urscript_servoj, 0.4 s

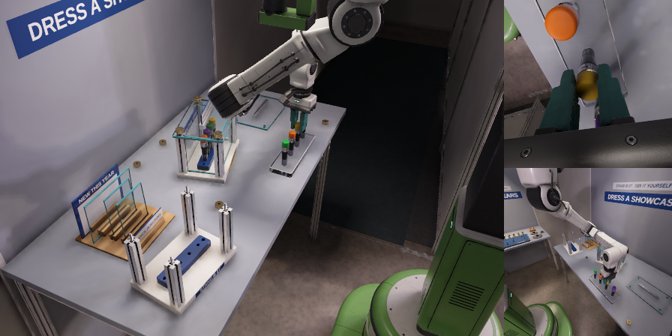R joints -19 52 109 113 -48 -90 -1, 515 -258 105, 0 0 -100, 99 -15 0, 23. Torso joints 569. Base. Camera 134 971 906, 32 -72 -61, -91 -42 1
servoj([-0.3369, 0.9006, 1.8973, 1.9720, -0.8394, -1.5794, -0.0247])
rq_move(193)
set_torso([0.569])
set_base([0.000, 0.000, 0.0000])

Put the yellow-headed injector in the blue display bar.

servoj([-0.3234, 0.9676, 1.7980, 2.1005, -0.9435, -1.6949, -0.0862])
rq_move(255)
set_torso([0.568])
